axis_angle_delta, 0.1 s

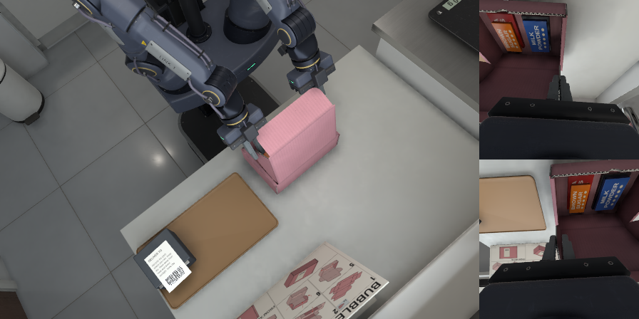R 488 -147 173, 45 1 -89, -4 100 -1, 12. L 486 73 173, 46 -1 -89, 3 100 0, 2. Base. Camera 821 -305 1051, -37 12 -92, 61 78 -14

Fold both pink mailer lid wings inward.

right position: 0.1 -0.1 0.2; rotation: 0.18 0.46 -0.87 1.1; gripper: 1.2
left position: 0.0 0.0 -0.1; rotation: 0.21 0.62 0.76 0.5; gripper: 0.0
base: 0.0 0.0 0.0
